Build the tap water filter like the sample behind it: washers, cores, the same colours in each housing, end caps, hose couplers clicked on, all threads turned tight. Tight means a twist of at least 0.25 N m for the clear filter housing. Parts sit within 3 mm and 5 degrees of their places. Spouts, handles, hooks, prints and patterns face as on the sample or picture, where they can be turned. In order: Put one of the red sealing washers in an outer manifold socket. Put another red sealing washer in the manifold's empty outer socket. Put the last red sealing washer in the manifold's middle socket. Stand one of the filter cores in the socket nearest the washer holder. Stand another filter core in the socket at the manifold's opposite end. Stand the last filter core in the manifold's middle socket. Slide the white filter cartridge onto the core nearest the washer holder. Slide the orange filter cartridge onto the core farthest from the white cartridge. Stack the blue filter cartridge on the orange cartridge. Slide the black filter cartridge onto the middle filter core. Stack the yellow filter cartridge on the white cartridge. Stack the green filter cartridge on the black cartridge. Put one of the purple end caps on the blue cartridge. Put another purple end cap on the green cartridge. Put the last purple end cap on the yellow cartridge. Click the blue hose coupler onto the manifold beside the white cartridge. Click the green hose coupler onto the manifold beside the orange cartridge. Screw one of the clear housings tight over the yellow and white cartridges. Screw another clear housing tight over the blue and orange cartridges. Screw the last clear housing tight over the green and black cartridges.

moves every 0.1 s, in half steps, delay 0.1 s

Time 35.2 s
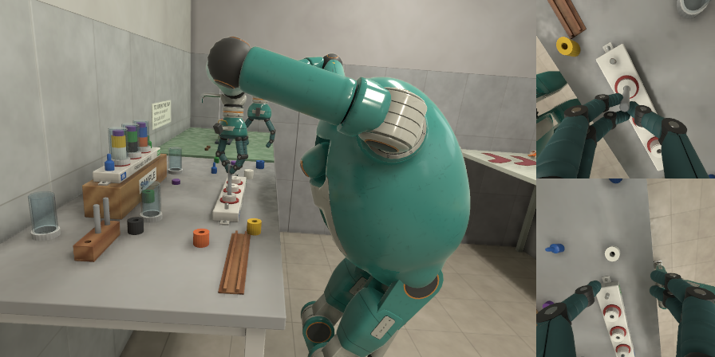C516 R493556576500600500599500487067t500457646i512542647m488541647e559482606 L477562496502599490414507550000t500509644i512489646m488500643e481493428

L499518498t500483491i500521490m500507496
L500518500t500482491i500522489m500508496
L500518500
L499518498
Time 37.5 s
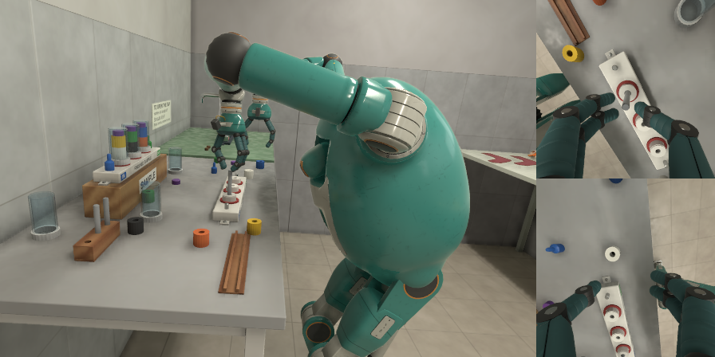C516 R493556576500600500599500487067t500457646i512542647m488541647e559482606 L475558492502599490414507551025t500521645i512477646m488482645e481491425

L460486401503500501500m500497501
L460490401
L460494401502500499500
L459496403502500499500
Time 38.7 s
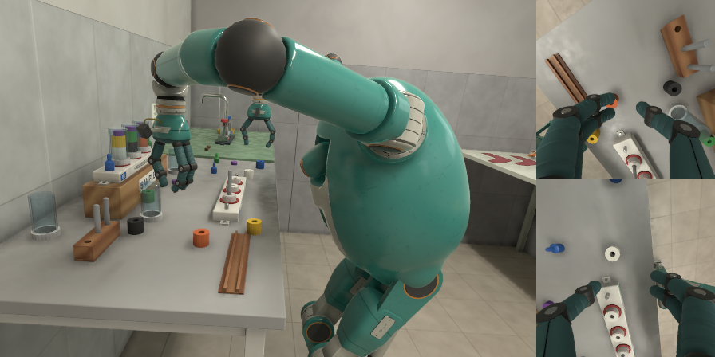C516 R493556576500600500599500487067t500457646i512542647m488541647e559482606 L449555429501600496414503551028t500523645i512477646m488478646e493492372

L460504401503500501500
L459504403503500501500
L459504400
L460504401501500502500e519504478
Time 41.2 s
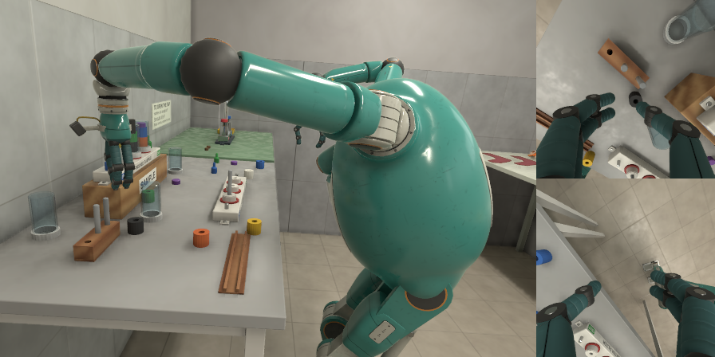C516 R544556595500600500589501454067t500457646i512542647m488541647e617482600 L420556435500600501437499578028t500523645i512477646m488478646e478498388

hold
hold
hold
hold
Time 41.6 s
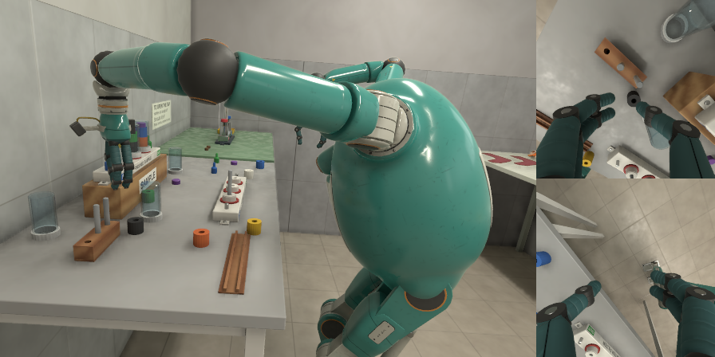C516 R545556595500600500588500453067t500457646i512542647m488541647e618482599 L419557437500600501438499578028t500523645i512477646m488478646e477498388

hold
hold
L493502493500496500500
L484504484500490500500
L472510473500484500500
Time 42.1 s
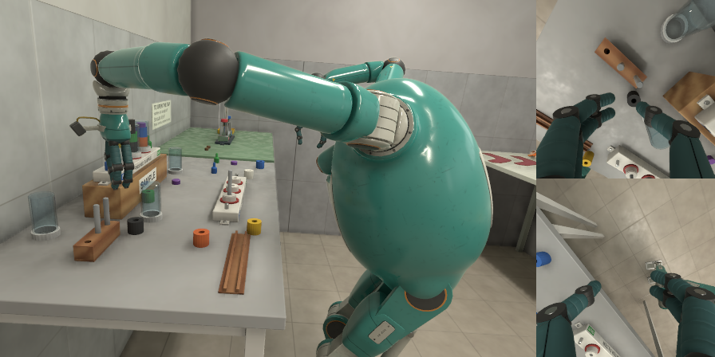C516 R546556595500600500588500453067t500457646i512542647m488541647e618482599 L419557436500600501437499578028t500523645i512477646m488478646e477498388

L466516467500480500500
L472520473500482500500
L483518482498488501500
L493510490498494501500
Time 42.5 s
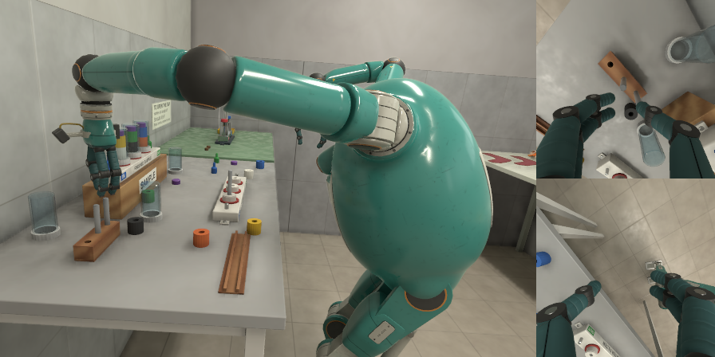C516 R546556595500600500588500453067t500457646i512542647m488541647e618482599 L413560431500600501428499569028t500523645i512477646m488478646e476500390

hold
L500500500
hold
L500502500t500496500i500504500m500504500
L499516498t500495500i500505500m500505500
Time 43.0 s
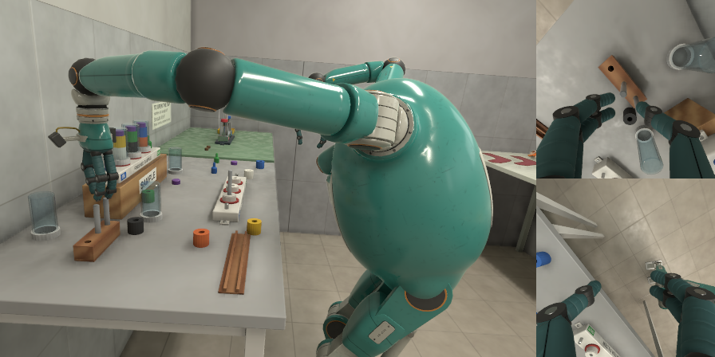C516 R546556595500600500588500453067t500457646i512542647m488541647e618482599 L412561429500600500426500567028t500523645i512478646m488478646e476501390

L499530498i500505500
L500540500t500495500i500505500m500505500
L500540500t500495500i500505500m500505500
L500530500t500495500i500505500m500505500
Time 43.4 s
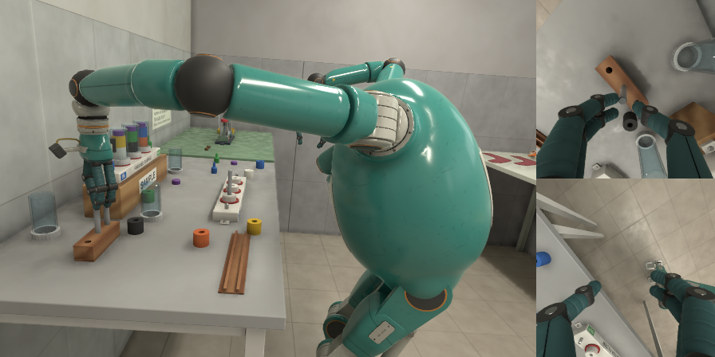C516 R546556595500600500588500453067t500457646i512542647m488541647e618482599 L412568429500600500426500567016t500517645i512483647m488484647e475503390

L500516500t500495500i500505500m500505500
Lt500495500i500505500m500505500
L500502500t500495500i500505500m500505500
Lt500501500i500500499m500505500
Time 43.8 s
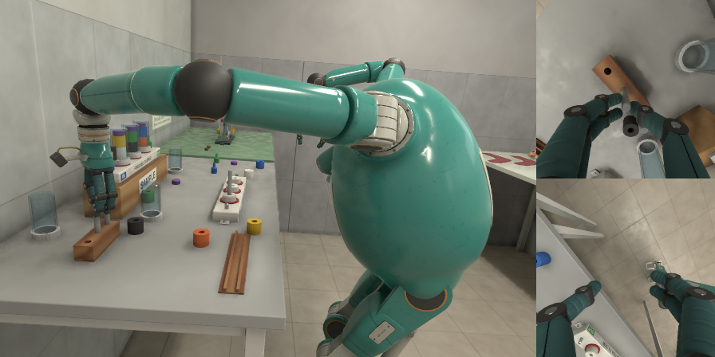C516 R546556595500600500588500453067t500457646i512542647m488541647e618482599 L412571429500600500426500567006t500512646i512488647m488490647e475505390

L500502500t500501500i500500499m500505500
Lt500495498i500505498m500502499
L500498500t500485494i500512496m500508496
L500484500t500478489i500518493m500513493
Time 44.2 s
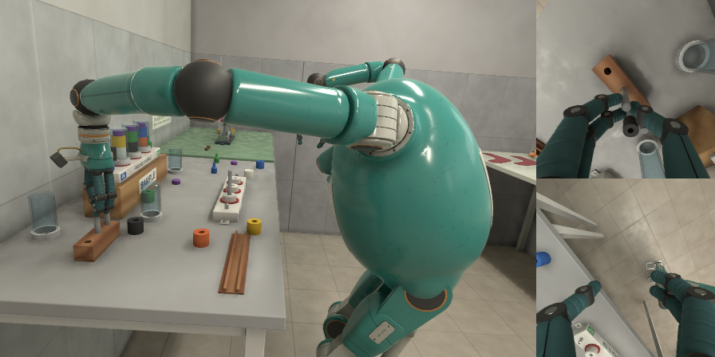C516 R546556595500600500588500453067t500457646i512542647m488541647e618482599 L412571429500600500426500567002t500511645i512488646m488494646e475505390

L500468500t500478488i500521491m500513493
L500446500i500522490
L503432505t500481490i500523490
L523440520
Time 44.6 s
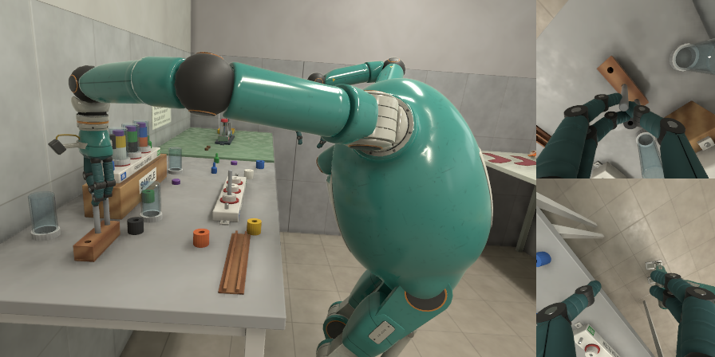C516 R546556595500600500588500453067t500457646i512542647m488541647e618482599 L412562429500600500426499567000t500507644i512487647m488501643e476502389

L547460538t500482490i500524489
L565472553
L573478566e508476494
L575484572499500498500e501478509
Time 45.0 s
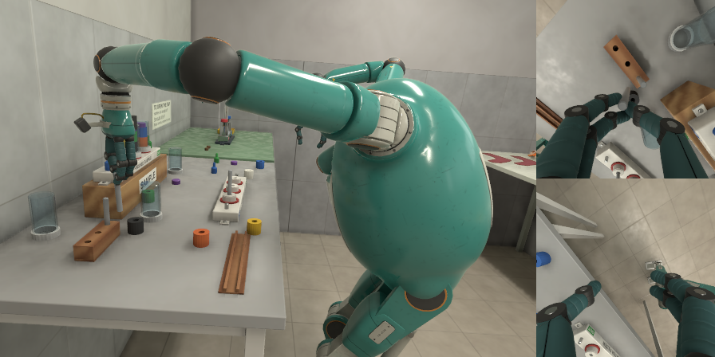C516 R546556595500600500588500453067t500457646i512542647m488541647e618482599 L421554436500600500426500567000t500506644i512487647m488501643e478497387

L573488576e495486518
L571490580499500498500e490488528
L568492580499500498500e488486537
L567490585499500498500
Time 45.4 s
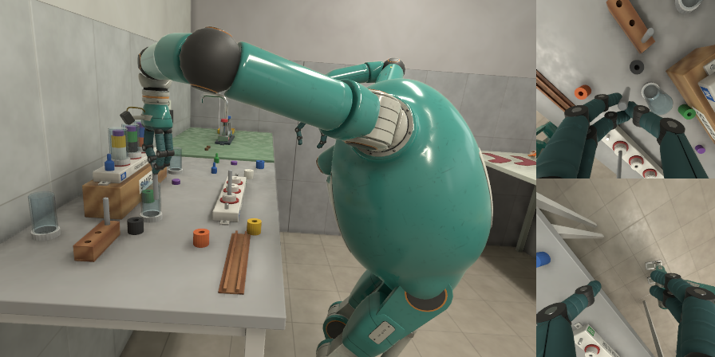C516 R546556595500600500588500453067t500457646i512542647m488541647e618482599 L436552452500600499426501567000t500506644i512487647m488501643e477493390

L562494586499500498500
L559498588
L557496589499500498500t500483491i500525488
L554496591
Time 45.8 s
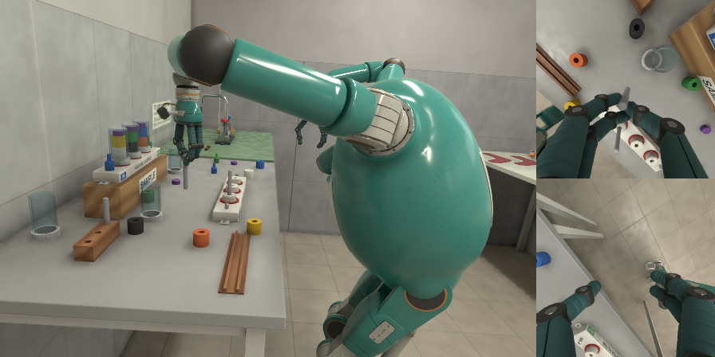C516 R546556595500600500588500453067t500457646i512542647m488541647e618482600 L452550473501600497426502567000t500506644i512487647m488501643e474491401

L553498592499500498500
L549498595
L548500596499500498500e501492591
L544502598
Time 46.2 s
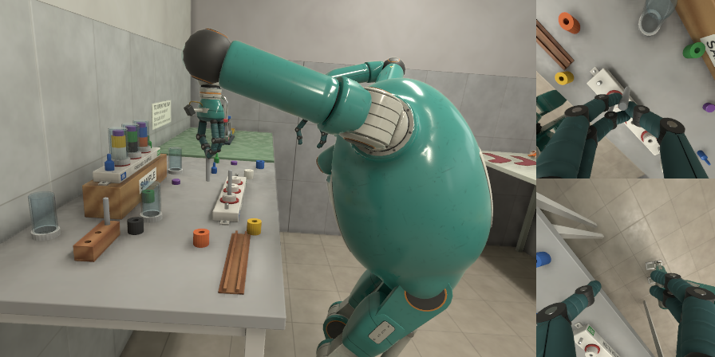C516 R546556595500600500588500453067t500457646i512542647m488541647e618482600 L463550494502600496426504567000t500507644i512487647m488501643e472491419

L540504599
L538504600500500500500
L534506600497500499500
L531510600
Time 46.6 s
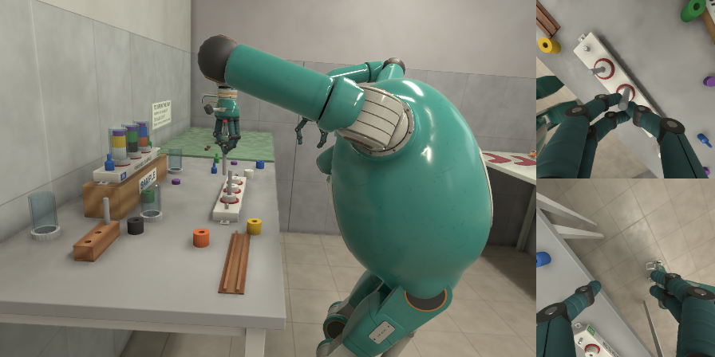C516 R546556595500600500588500453067t500457646i512542647m488541647e618482599 L472550515502600495426505567000t500507644i512487647m488501643e474491440

L528512599
L520514595500500500500i500525487
L515518584
L509524559498500501500
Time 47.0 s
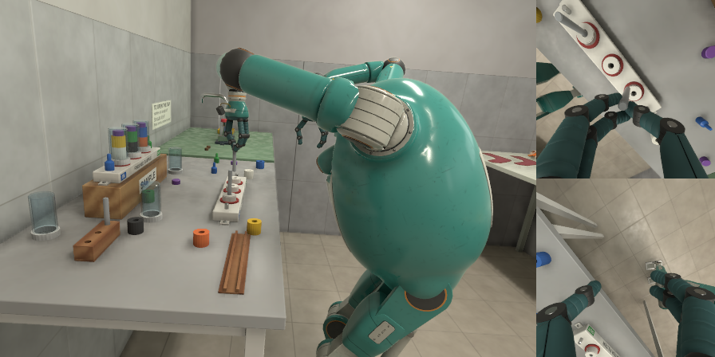C516 R546556595500600500588500453067t500457646i512542647m488541647e618482599 L477553536503600493426507567000t500507644i512488647m488501643e482494463

L505522535
L501514516
hold
Lt500484492i500526487
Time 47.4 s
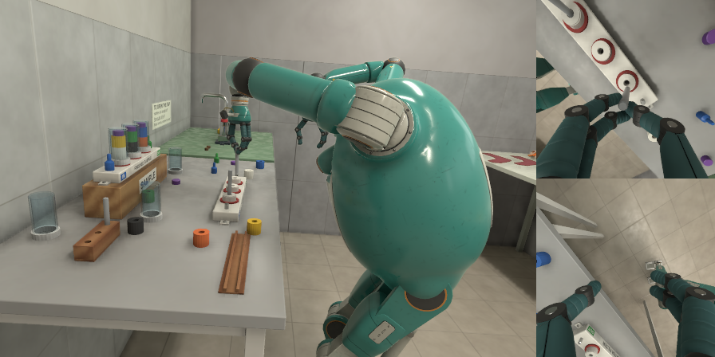C516 R546556595500600500588500453067t500457646i512542647m488541647e618482599 L478557543503600492426507567000t500507644i512488647m488501643e489498473

hold
L499500498
L498504497498500501500
L498508494497500502500
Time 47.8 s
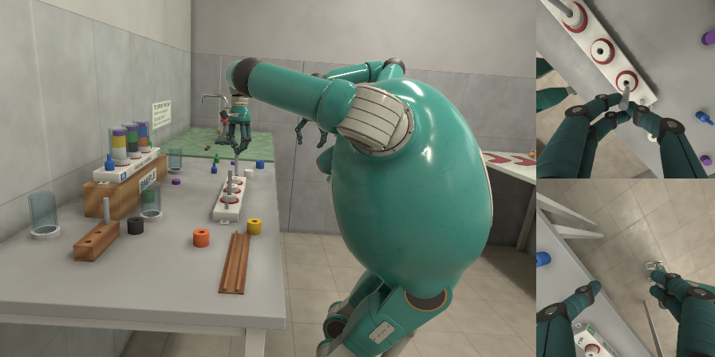C516 R546556595500600500588500453067t500457646i512542647m488541647e618482599 L478557543503600492426507567000t500507645i512488647m488501643e489498473

L498510494494500502500
L497508495494500502500
L498508497497500502500
L499510498
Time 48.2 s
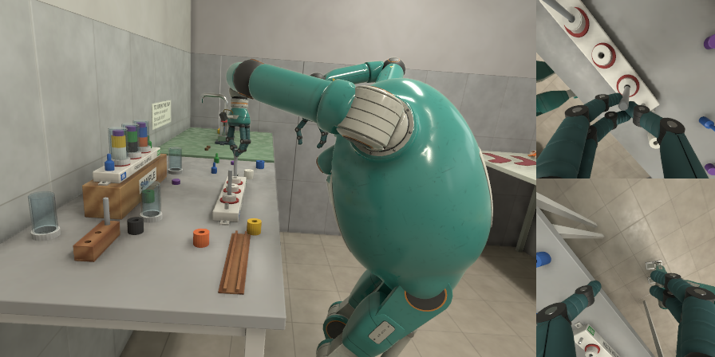C516 R546556595500600500588500453067t500457646i512542647m488541647e618482599 L477559541501599489426508566000t500507645i512488647m488501643e489499474

L500512500498500501500
L501512502
L501512502
L500514500i500526486m500508496
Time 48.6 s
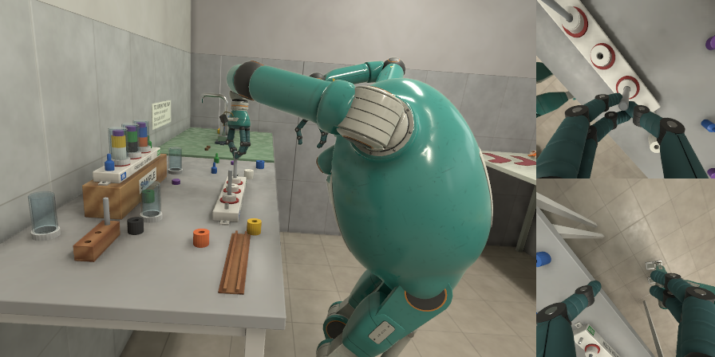C516 R546556595500600500588500453067t500457646i512542647m488541647e618482599 L477561541500599488426508566000t500507645i512488647m488501643e489500475

L500518500
L500522500
L500524500
L499520498
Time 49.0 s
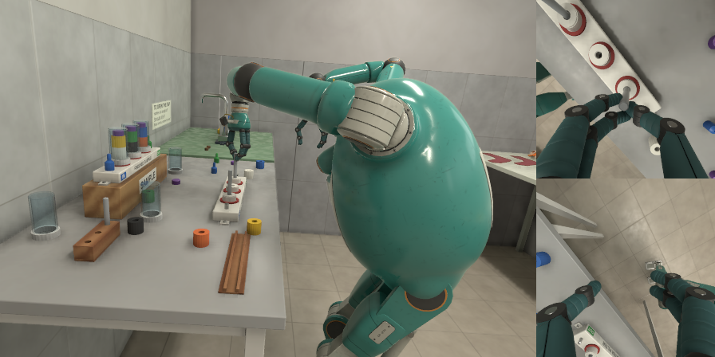C516 R546556595500600500588500453067t500457646i512542647m488541647e618482600 L477563541500599488426508566000t500507645i512488647m488501643e490501475

L501520497
L501520497
L500520500
L500520500
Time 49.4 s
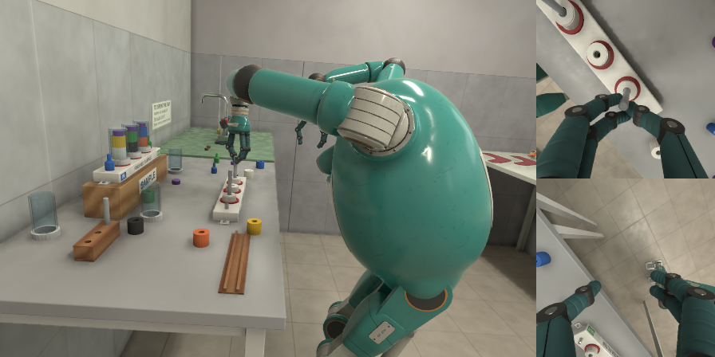C516 R546556595500600500588500453067t500457646i512542647m488541647e618482599 L477565541500599488426508566000t500507644i512488647m488501643e489502475

L500520500
L498500501
Lt500480489i500521492
hold
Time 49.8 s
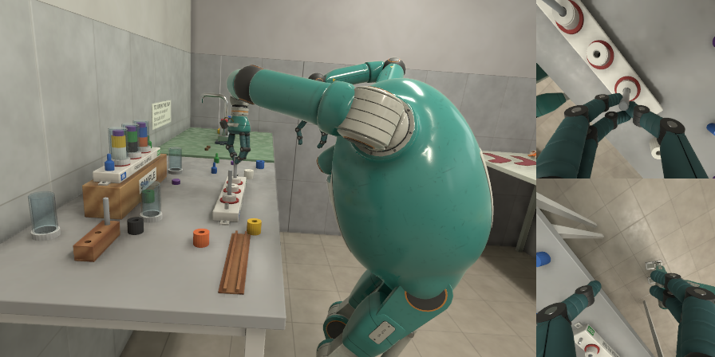C516 R546556595500600500588500453067t500457646i512542647m488541647e618482600 L477565541500599488426508566000t500507645i512488647m488501643e489503475

hold
Li500523490
hold
Lt500482490i500521491
L499502498t500492496i500510496m500503498
Lt500501500i500499500m500499500
L500500500t500502500i500498500m500498500
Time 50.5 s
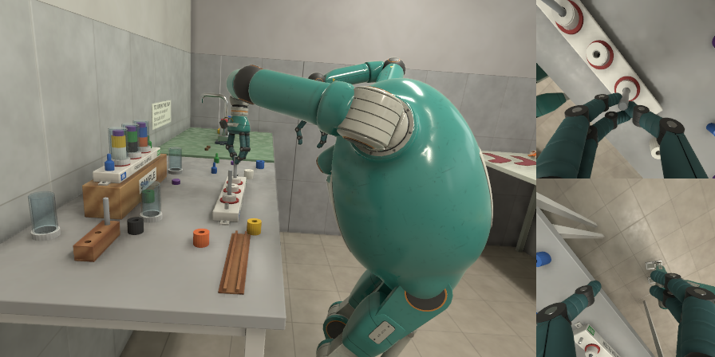C516 R546556595500600500588500453067t500457646i512542647m488541647e618482599 L477565541500599488426508566000t500507644i512487648m488501643e489503475

L500496500t500503500i500497500m500497500
L500486500t500504500i500497500m500496500
L499474498t500510500i500492499m500487502
L492466488t500513501i500492499m500482503
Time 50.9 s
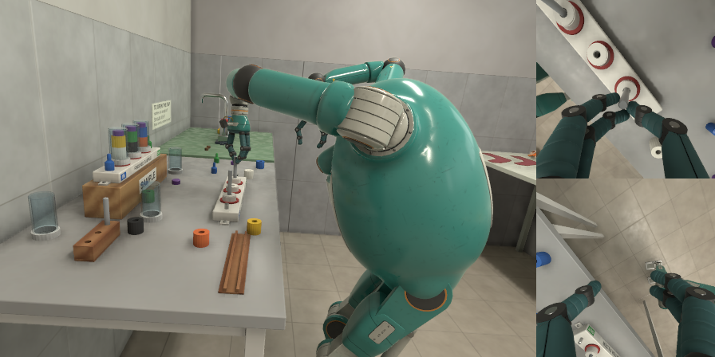C516 R546556595500600500588500453067t500457646i512542647m488541647e618482599 L477565541500599488426508566001t500510645i512484648m488499643e489502475

L482462473502500499500i500495499m500484503
L467466450m500490502
L453474426503500501500m500495501
L444484413503500501500t500501500m500497500
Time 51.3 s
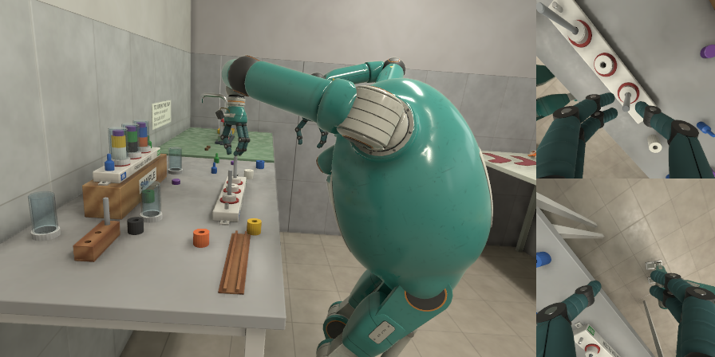C516 R546556595500600500588500453067t500457646i512542647m488541647e618482599 L473556536500599489426508566026t500522646i512477647m488481646e485497468

L441488409504500499500m500498500
L443492411
L441494409502500499500
L443496411502500499500
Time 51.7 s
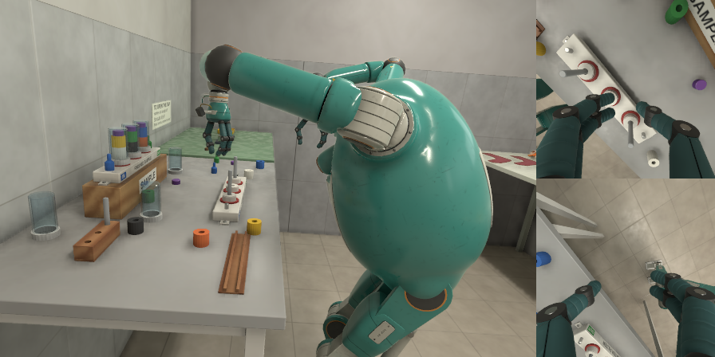C516 R546556595500600500588500453067t500457646i512542647m488541647e618482599 L461553516500600492426506567029t500523646i512477647m488478646e475494448

L443496411503500501500
L441498409
L441500409503500501500
L441504409
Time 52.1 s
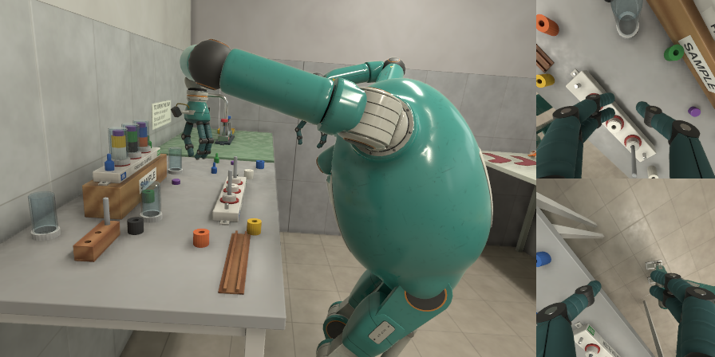C516 R546556595500600500588500453067t500457646i512542647m488541647e618482599 L449553497500600494426504567029t500523646i512477647m488478646e471494429

L441502409502500499500
L443504411502500499500
L443506411503500501500e504502442
L443508411503500501500e508502444
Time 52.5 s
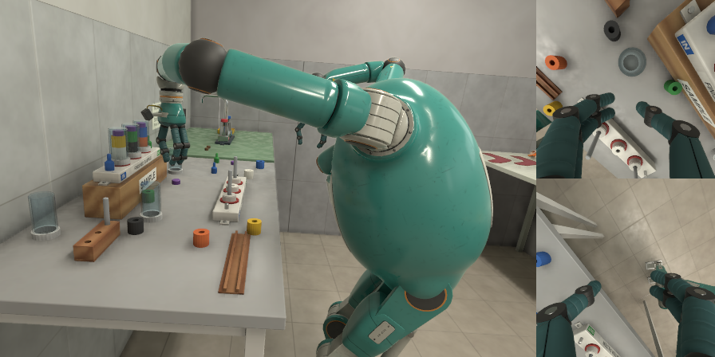C516 R546556595500600500588500453067t500457646i512542647m488541647e618482599 L436553478501600496426503567029t500523646i512477647m488478646e471495414

L441508409503500501500
L443510411503500501500
L443516411503500501500
L445518419
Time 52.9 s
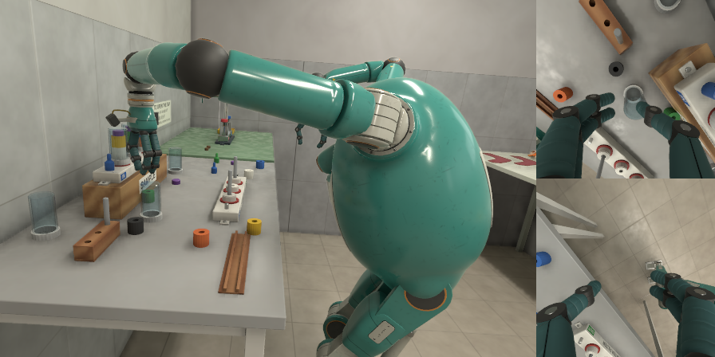C516 R546556595500600500588500453067t500457646i512542647m488541647e618482600 L424555458501600498426501567029t500523646i512477647m488478646e472497402

L451522424503500501500
L464526442
L478526464
L489518483
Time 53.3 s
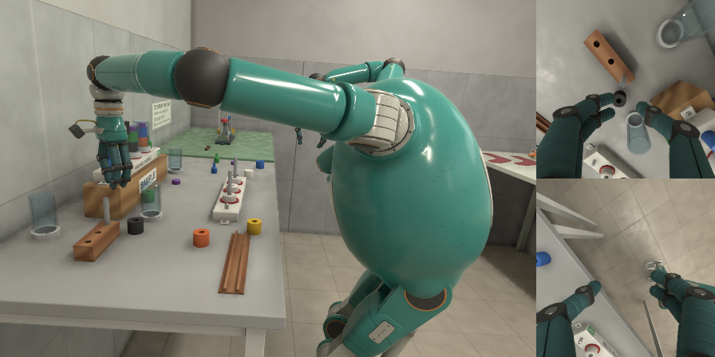C516 R546556595500600500588500453067t500457646i512542647m488541647e618482600 L413560442500600501426500567029t500523646i512477647m488478646e473501397

L497506495501500502500
hold
hold
R489502498t500502500i500499500m500498500 L500514500t500498500i500502500m500501500
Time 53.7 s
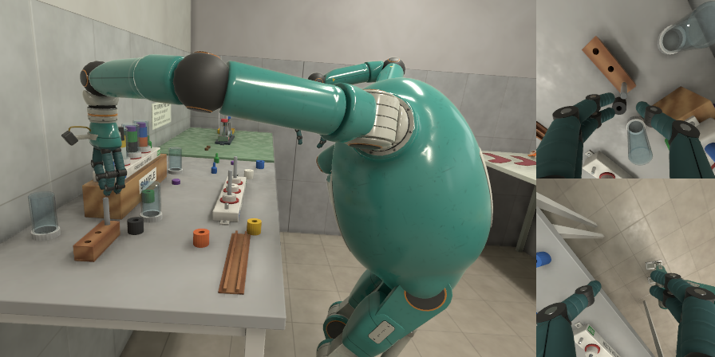C516 R546556595500600500588500453067t500457646i512542647m488541647e618482600 L412562440500600501426499567029t500523646i512477647m488478646e473502396

R475506495t500505500i500495500m500495500 L497530499t500495500i500505500m500505500
R453510491 L497540499497502499500t500495500
R434514489t500505500i500495500m500495500 L498536501t500495500i500505500m500505500
R416518486i500498500m500498500 L500528500500500500500t500495500i500505500m500505500
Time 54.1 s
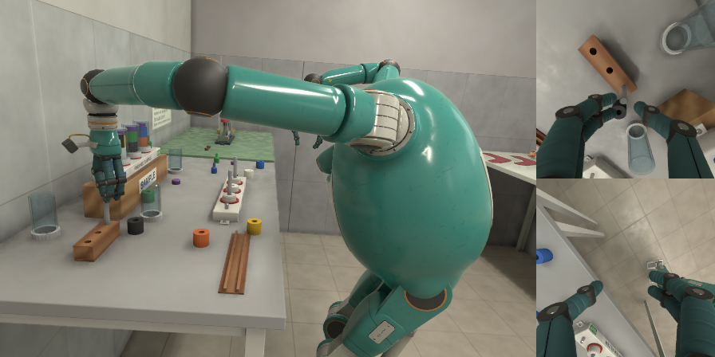C516 R540557594500600500588500453060t500461646i512539647m488538647e613485603 L412567440500600501426499567021t500519646i512481647m488481646e473504396

R407522483t500511498i500492499m500492499 L500516500t500495500i500505500m500505500
R404524483t500504499i500496499m500497499 L500506500t500495500i500505500m500505500
R404526483t500499500i500499500m500501500 Lt500495500i500505500m500505500
R405526484m500503501 Lt500495500i500505500m500505500
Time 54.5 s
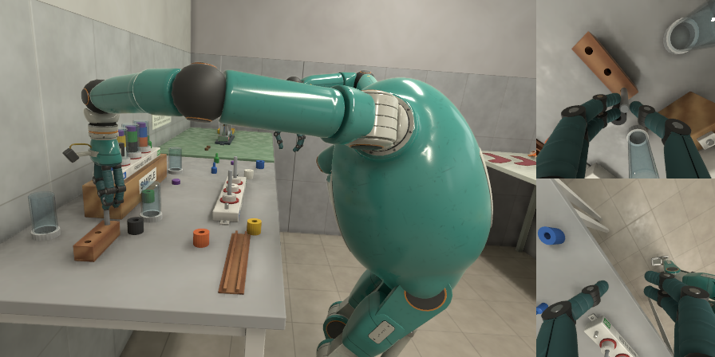C516 R521561591500600500588500453047t500469645i512533646m488532646e592497612 L412571440500600501426499567010t500514646i512486647m488487646e473506396

R405528484 Lt500499500i500501500m500505500
R407532483i500501500e409544494 Lm500505500
R410538484501500502500e411534485 L500498500i500500499m500505500
R420540484e423534482 L500486500t500493498i500506498m500503499
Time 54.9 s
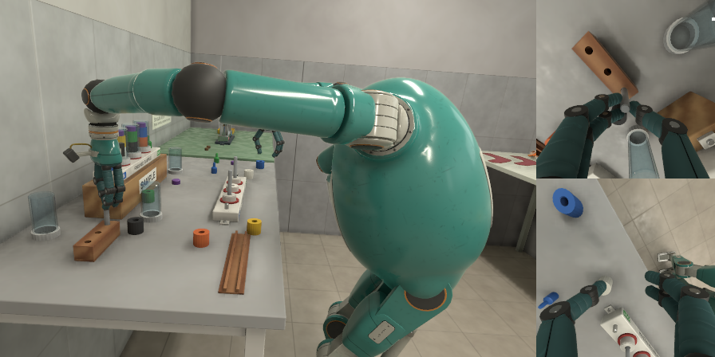C516 R501567587500600500588499453053t500465645i512534647m488535647e571508612 L412571440500600501426499567005t500512646i512487647m488492647e473506396

R433540487 L500468500t500485493i500513495m500508495
R458538492 L500442500t500478488i500519492m500513492
R479530497 L502422503t500479488i500521491m500512493
R493516500 L510408515i500521490
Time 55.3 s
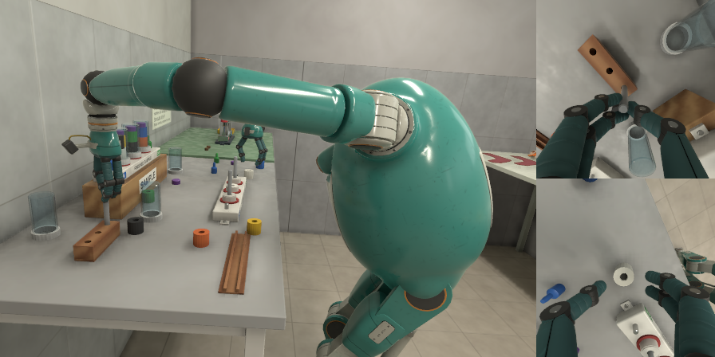C516 R486576584500600500588500452053t500464645i512535647m488535647e557515608 L412565440500600501426499567000t500508644i512487647m488499643e473503396

L522408529499500498500t500482490i500523489m500508496e504452517
L538420546497500499500t500483491
L552438564497500499500
L560458575
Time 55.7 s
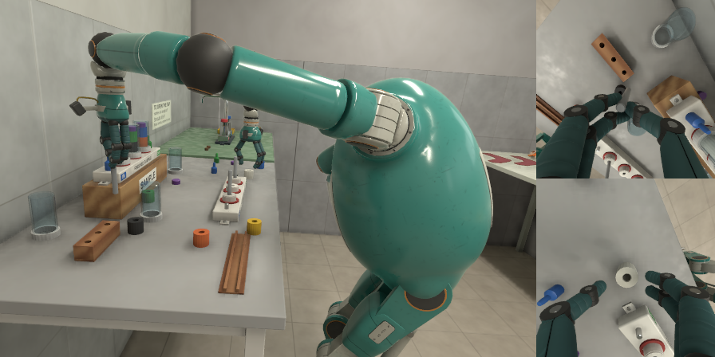C516 R485578584500600500588500452053t500464645i512535647m488535647e556516608 L415547444500600500426500568000t500506644i512487647m488500643e474494399

L564472580499500498500
L566484581496500498500
L569492581
L569498584
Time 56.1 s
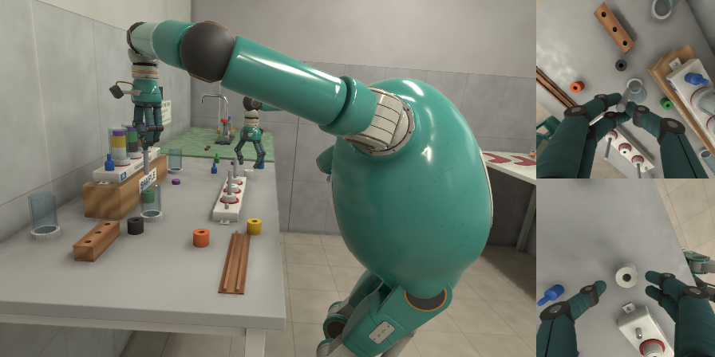C516 R486578584500600500588500452053t500464645i512535647m488535647e556516608 L430539462501600498426502568000t500506644i512487647m488500643e474489404

L567504582499500498500
L566510581e495490554
L567512582499500498500
L568516580
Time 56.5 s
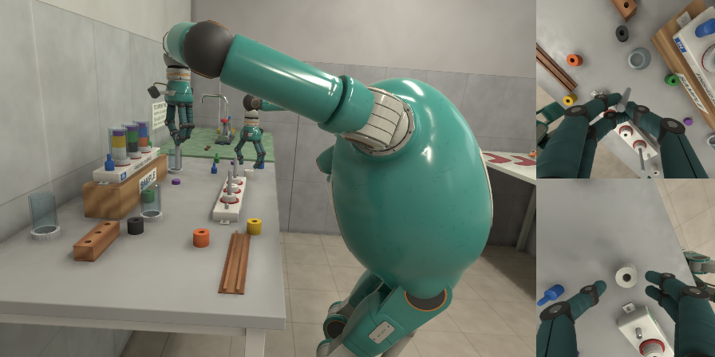C516 R486578584500600500588500452053t500464645i512535647m488535647e556516608 L445539480501600496426503568000t500506644i512487647m488500643e473488413

L566520581499500498500
L566524581
L565526579499500498500
L565530579499500498500
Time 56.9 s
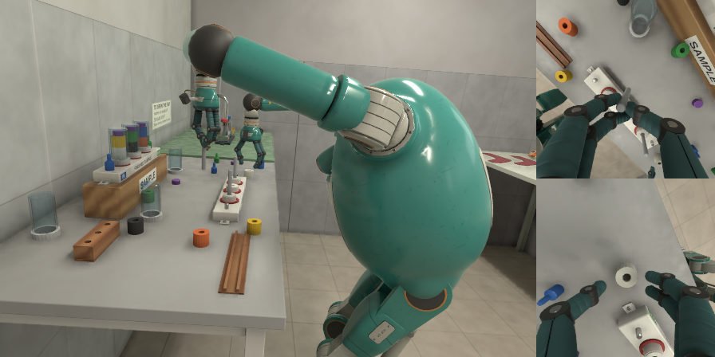C516 R486577584500600500588500452053t500464645i512535647m488535647e556516608 L458543495502600495426505567000t500506644i512487647m488500643e473488427

L563534576499500498500t500484491i500524488
L559540569497500499500
L550542560
L535538541
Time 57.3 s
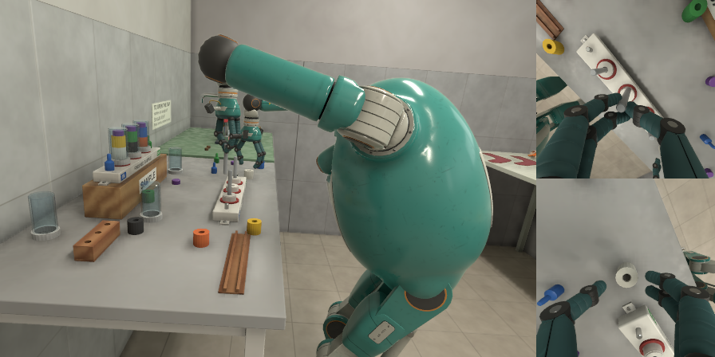C516 R486578584500600500588500452053t500464645i512535647m488535647e556516608 L473551514503600493426507567000t500506644i512487647m488501643e475491443

L520530523499500498500
L506516508
hold
L500500500
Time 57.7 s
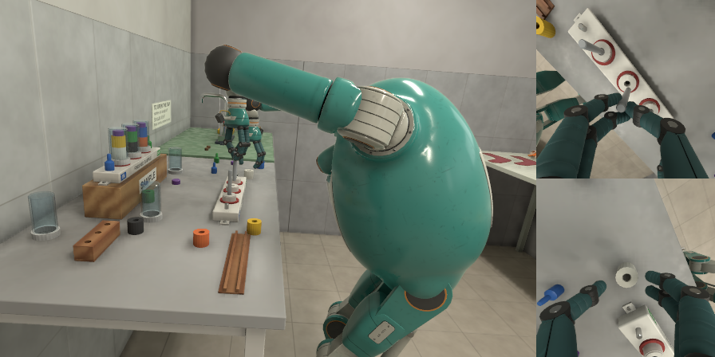C516 R486578584500600500588500452053t500464645i512535647m488535647e556516608 L478557520503600492426508567000t500506644i512487647m488501643e476494450

hold
R500502500
L499504498497500499500
L495508496494500499500
L495510496494500499500
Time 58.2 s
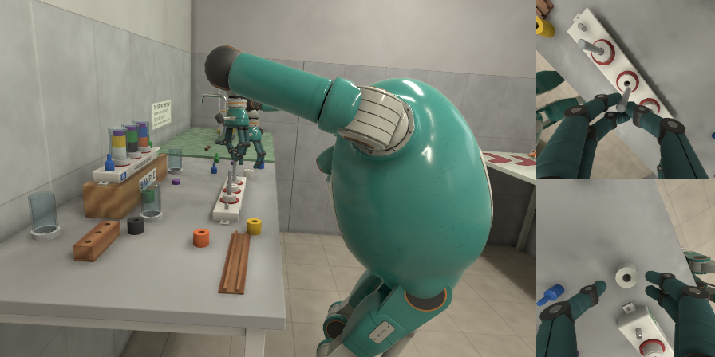C516 R486578584499600500588500452053t500464645i512535647m488535647e556516608 L478558520503600491426508567000t500506644i512487647m488501643e476495450

L495510496493500500500
L497510495493500500500
L498510497t500484492i500525487
L500512500
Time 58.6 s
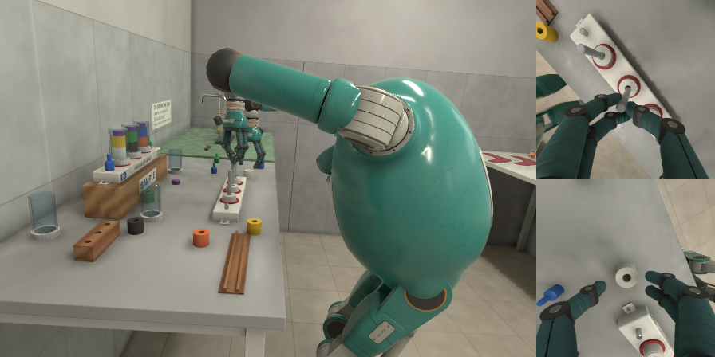C516 R486578584500600500588500452053t500464645i512535647m488535647e556516608 L477560519504599487426512567000t500506644i512487647m488501643e476496452

L500512500
L500512500e501498502
L500514500
L500518500
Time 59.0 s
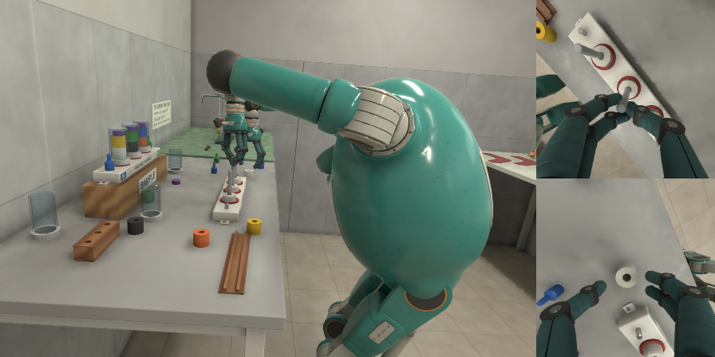C516 R486578584499600500588500452053t500464645i512535647m488535647e556516608 L477561519504599486426512567000t500507644i512487647m488501642e476496452

L500522500
L499522498
L501520497
L501520497
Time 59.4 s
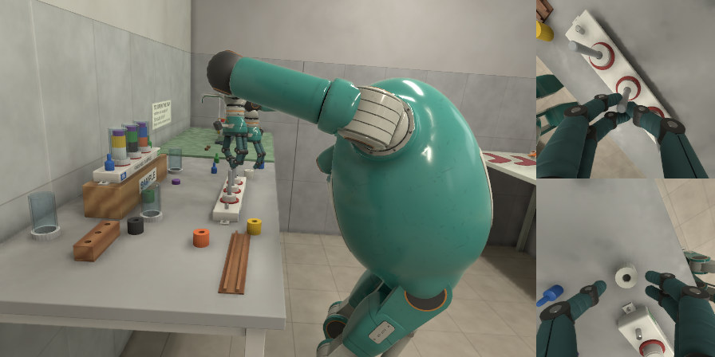C516 R486578584500600500588500452053t500464645i512535647m488535647e556516608 L477564519504599486426512567000t500507644i512487647m488501642e476497453

L499520498
L500518500
L500518500
L499522498
